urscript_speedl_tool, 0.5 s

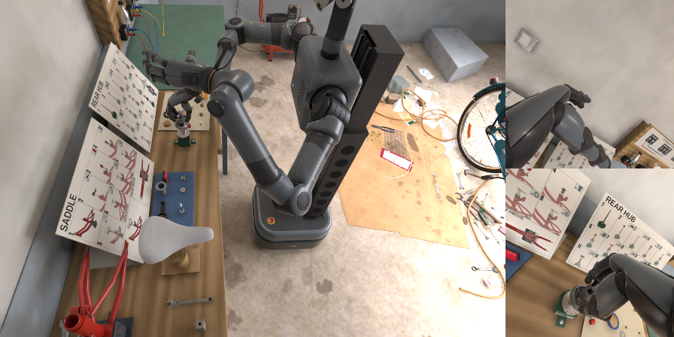R -235 810 861, 2 100 -5, -100 3 8, 33, tips 17 22 124, 26 71 124, 6 71 125, -15 71 121. L -190 434 696, -44 16 88, 90 8 44, 96, tips 17 13 122, 29 -106 123, 6 -107 125, -18 -107 121. Base. Camera 1754, 5 79 61, 100 -7 0

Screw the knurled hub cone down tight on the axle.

speedl(in_tool([0.000, -0.002, 0.001, 0.04, -0.01, -0.63]), a=5) # right
rq_move(168) # right
set_thumb([0.000, 0.000, 0.000]) # right
set_index([0.000, 0.000, 0.000]) # right
set_middle([0.000, 0.000, 0.000]) # right
set_ring([0.000, 0.000, 0.000]) # right
speedl(in_tool([0.000, 0.000, 0.000, 0.00, 0.00, 0.00]), a=5) # left
rq_move(0) # left
set_thumb([0.000, 0.000, 0.000]) # left
set_index([0.000, 0.000, 0.000]) # left
set_middle([0.000, 0.000, 0.000]) # left
set_ring([0.000, 0.000, 0.000]) # left
set_base([0.000, 0.000, 0.000])
